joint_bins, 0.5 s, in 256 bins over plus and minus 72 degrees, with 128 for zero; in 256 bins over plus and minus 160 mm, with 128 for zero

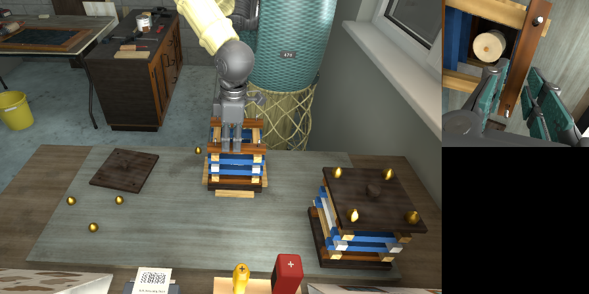R joints 139 30 32 111 -54 -55 -46, 694 -182 1027, 0 0 -100, 100 6 0, 29. Torso joints 642. Base. Camera 1261 -151 1514, -74 -8 -67, -11 99 0

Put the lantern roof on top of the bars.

136 141 123 128 127 119 110 106 127 128 128 128
